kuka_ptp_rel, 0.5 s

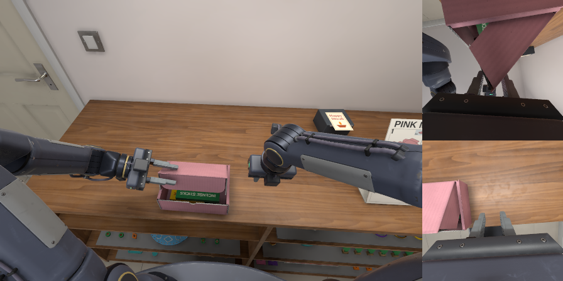R joints -31 11 -7 122 -33 45 45, 384 -126 158, 26 0 -97, 0 -100 0, 30. L joints 20 22 -5 119 52 68 20, 378 143 158, 10 -92 -37, 96 0 26, 37. Torso joints 551. Base. Camera 50 6 683, 67 5 -74, 7 -100 0

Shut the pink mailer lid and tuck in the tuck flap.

L: PTP_REL {A1 6.26, A2 1.30, A3 0.99, A4 10.51, A5 9.21, A6 -9.57, A7 -31.18}
L: GRIP(44.0)
